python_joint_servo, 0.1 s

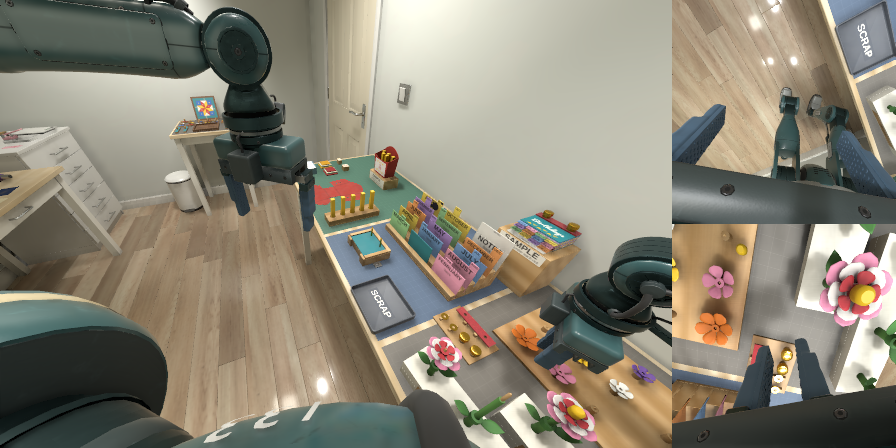R joints 97 62 -104 121 -91 82 -9, 383 -249 149, 0 0 -100, -93 37 0, 23. L joints -29 130 51 119 126 -85 54, 353 222 340, 0 0 -100, 0 -100 0, 110. Torso joints 431. Base. Camera 111 29 551, 74 27 -62, 34 -94 0
right.servo_j([1.690, 1.076, -1.812, 2.113, -1.590, 1.428, -0.159])
right.gripper.move(0.023)
left.servo_j([-0.513, 2.270, 0.888, 2.079, 2.206, -1.478, 0.949])
left.gripper.move(0.110)
torso.move(0.431)
base.move(0.000, 0.000, 0.000)

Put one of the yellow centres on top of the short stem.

right.servo_j([1.637, 1.182, -1.839, 2.072, -1.648, 1.383, -0.310])
